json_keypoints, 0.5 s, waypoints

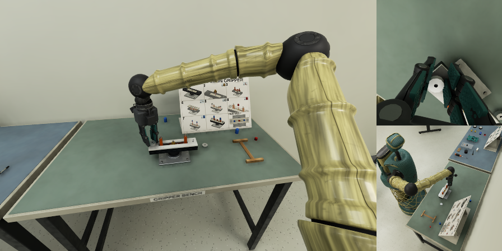R 686 12 93, -1 0 -100, 41 -91 -1, 25. Head -14 32. Camera 137 -22 487, 82 -21 -53, -24 -97 0
{"arm": {"points": [687.5, 11.5, 212.9, 676.7, 32.2, 93.0, 695.3, -8.8, 92.7]}, "head": [-0.247, 0.556]}

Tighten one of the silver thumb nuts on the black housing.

{"arm": {"points": [678.6, 21.1, 212.8, 651.0, 34.3, 93.0, 704.1, 6.2, 92.7]}}
